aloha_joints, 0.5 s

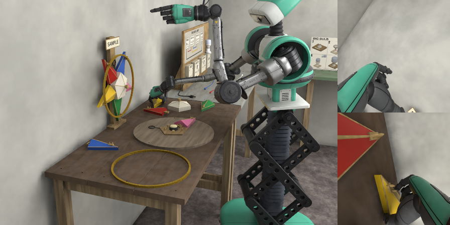R joints 39 34 -32 63 -7 -63 20, 602 -477 17, -12 -64 -76, 98 -19 1, 36, tips 15 12 124, 15 82 125, 6 44 67, -10 40 59, -21 40 54. L joints 64 18 -12 120 12 -88 100, 555 158 610, 77 -63 -13, -64 -76 -10, 72, tips 15 12 123, 15 -106 124, 6 -44 74, -10 -40 66, -21 -39 60. Torso joints 297. Base. Camera 523 1765 720, 0 -95 -33, -100 0 0
[1.116, 0.310, -0.210, 2.093, 0.209, -1.538, 1.738, 0.75, 0.015, 0.012, 0.123, 0.015, -0.106, 0.124, 0.006, -0.044, 0.074, -0.010, -0.040, 0.066, -0.021, -0.039, 0.060, 0.681, 0.589, -0.556, 1.103, -0.117, -1.095, 0.356, 0.38, 0.015, 0.012, 0.124, 0.015, 0.082, 0.125, 0.006, 0.044, 0.067, -0.010, 0.040, 0.059, -0.021, 0.040, 0.054, 0.297, 0.000, 0.000, 0.000]

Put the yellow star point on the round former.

[1.117, 0.309, -0.210, 2.092, 0.209, -1.538, 1.738, 0.75, 0.015, 0.012, 0.123, 0.016, -0.106, 0.124, 0.006, -0.044, 0.074, -0.010, -0.040, 0.066, -0.021, -0.039, 0.060, 0.712, 0.671, -0.535, 1.282, -0.021, -1.247, 0.272, 0.22, 0.015, 0.024, 0.123, 0.016, 0.070, 0.124, 0.006, 0.044, 0.063, -0.010, 0.041, 0.057, -0.021, 0.041, 0.051, 0.297, 0.000, 0.000, 0.000]
